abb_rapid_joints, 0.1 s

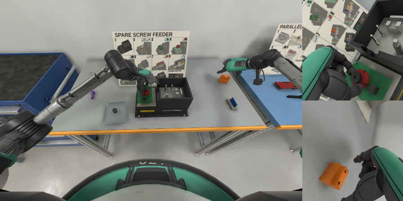R joints 55 54 -49 52 97 -51 -99, 624 -478 970, 47 -32 -82, 40 91 -12, 63, tips 15 -7 124, 15 100 126, 6 43 74, -10 40 66, -21 39 59. L joints 43 34 -51 119 36 -82 33, 443 32 1031, 2 0 -100, -87 48 -1, 14, tips 16 -26 124, 15 -66 125, 6 -44 73, -10 -42 64, -21 -40 58. Torso joints 365. Base. Head 0 52. Camera 86 0 1414, 60 0 -80, 0 -100 0
T_ROB_R: MoveAbsJ [55.0,53.5,-49.0,52.2,96.6,-50.8,-99.3], vmax, fine, tool0;
T_ROB_R: g_MoveTo 63.5;
T_ROB_R: Set_thumb [15.2,-6.8,124.3];
T_ROB_R: Set_index [15.1,99.9,125.6];
T_ROB_R: Set_middle [6.1,43.4,74.3];
T_ROB_R: Set_ring [-9.9,40.4,65.8];
T_ROB_R: Set_little [-21.0,39.2,59.3];
T_ROB_L: MoveAbsJ [43.1,33.7,-50.6,119.3,35.9,-81.8,32.7], vmax, fine, tool0;
T_ROB_L: g_MoveTo 13.7;
T_ROB_L: Set_thumb [15.8,-26.1,124.1];
T_ROB_L: Set_index [15.2,-66.1,125.3];
T_ROB_L: Set_middle [6.3,-43.7,72.6];
T_ROB_L: Set_ring [-9.9,-41.6,64.5];
T_ROB_L: Set_little [-21.5,-40.3,58.2];
Set_torso [365.1];
Set_base [0.0,0.0,0.0];
Set_head [-0.1,52.0];

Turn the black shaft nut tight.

T_ROB_R: Set_thumb [15.4,-6.9,124.2];
T_ROB_R: Set_index [15.1,99.3,125.6];
T_ROB_R: Set_middle [6.1,43.3,74.3];
T_ROB_R: Set_ring [-10.0,40.3,65.4];
T_ROB_R: Set_little [-21.4,39.1,58.8];
T_ROB_L: g_MoveTo 0.0;
T_ROB_L: Set_thumb [15.4,-38.9,122.1];
T_ROB_L: Set_index [17.2,-53.1,123.3];
T_ROB_L: Set_middle [6.2,-43.7,72.2];
T_ROB_L: Set_ring [-9.9,-41.6,63.8];
T_ROB_L: Set_little [-21.2,-40.3,57.8];
